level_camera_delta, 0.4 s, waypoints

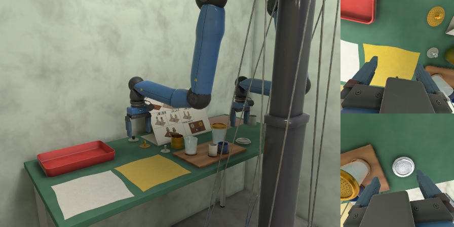R 379 439 1436, -1 100 -1, 85 1 53, 90. L -153 408 1218, 1 100 0, 80 0 60, 93. Base. Camera 552, 0 26 97, 100 1 0

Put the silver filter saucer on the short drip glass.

R526558496501509500500 L500500500 B500500500
